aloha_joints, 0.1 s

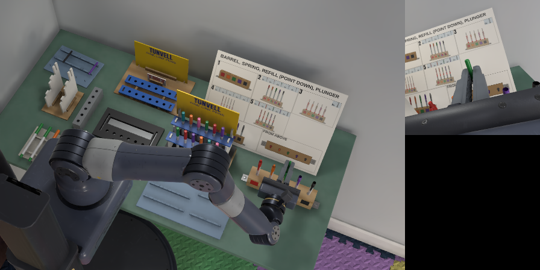R joints 81 76 67 96 86 37, 362 -511 178, 100 3 0, 3 -100 0, 6. Torso joints 572. Base. Camera -488 -543 1689, 48 17 -86, 41 -91 4
[1.420, 1.324, 1.176, 1.667, 1.499, 0.637, 0.05, 0.572, 0.000, 0.000, 0.000]

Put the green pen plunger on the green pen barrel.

[1.419, 1.341, 1.167, 1.675, 1.496, 0.628, 0.00, 0.572, 0.000, 0.000, 0.000]
